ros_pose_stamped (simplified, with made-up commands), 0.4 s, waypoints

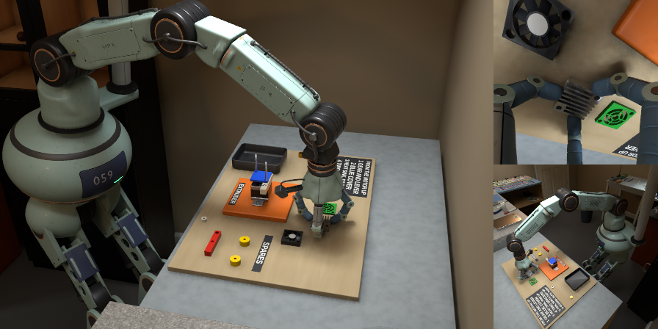R 621 138 15, -3 8 -100, -40 91 9, 40, tips 0 -25 133, 27 13 134, -26 13 134. Base. Camera 1110 -698 717, -56 67 -49, 78 63 -3
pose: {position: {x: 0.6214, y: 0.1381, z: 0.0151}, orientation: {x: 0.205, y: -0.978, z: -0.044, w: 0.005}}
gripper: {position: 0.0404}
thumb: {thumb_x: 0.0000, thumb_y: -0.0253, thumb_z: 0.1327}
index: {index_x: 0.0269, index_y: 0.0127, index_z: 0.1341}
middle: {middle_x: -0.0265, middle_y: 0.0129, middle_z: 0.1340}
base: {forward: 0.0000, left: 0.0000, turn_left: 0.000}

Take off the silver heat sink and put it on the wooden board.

pose: {position: {x: 0.6213, y: 0.1380, z: 0.0148}, orientation: {x: 0.205, y: -0.978, z: -0.042, w: 0.007}}
gripper: {position: 0.0479}
thumb: {thumb_x: 0.0000, thumb_y: -0.0297, thumb_z: 0.1327}
index: {index_x: 0.0311, index_y: 0.0148, index_z: 0.1341}
middle: {middle_x: -0.0307, middle_y: 0.0150, middle_z: 0.1342}
base: {forward: 0.0002, left: 0.0000, turn_left: 0.000}
